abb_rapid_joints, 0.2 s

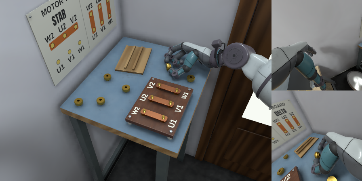R joints 17 14 27 82 41 -37 32, 720 -536 9, 68 47 -56, 57 -82 1, 26, tips 24 26 133, 25 90 135, 9 54 92. L joints 61 19 -27 91 23 -95 26, 825 151 330, 0 0 -100, -100 0 0, 119, tips 21 13 152, 30 -130 154, 6 -130 154. Torso joints 555. Base. Camera 518 105 570, 33 -62 -71, -90 -43 -4
T_ROB_R: MoveAbsJ [17.0,13.7,26.7,82.3,40.6,-36.6,32.2], vmax, fine, tool0;
T_ROB_R: g_MoveTo 25.7;
T_ROB_R: Set_thumb [24.1,26.1,133.4];
T_ROB_R: Set_index [24.7,90.1,134.8];
T_ROB_R: Set_middle [8.9,54.4,92.0];
T_ROB_L: MoveAbsJ [60.8,19.1,-26.8,91.4,23.0,-95.2,25.8], vmax, fine, tool0;
T_ROB_L: g_MoveTo 119.0;
T_ROB_L: Set_thumb [21.3,13.5,151.9];
T_ROB_L: Set_index [30.0,-129.6,153.6];
T_ROB_L: Set_middle [5.8,-130.1,154.5];
Set_torso [554.5];
Set_base [0.0,0.0,0.0];

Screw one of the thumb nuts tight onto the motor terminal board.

T_ROB_R: MoveAbsJ [16.9,13.8,26.8,82.8,40.4,-37.0,32.5], vmax, fine, tool0;
T_ROB_R: g_MoveTo 25.9;
T_ROB_R: Set_thumb [24.3,25.7,133.2];
T_ROB_R: Set_index [24.5,90.8,134.5];
T_ROB_R: Set_middle [8.9,54.2,92.0];
Set_base [0.0,-0.2,0.0];
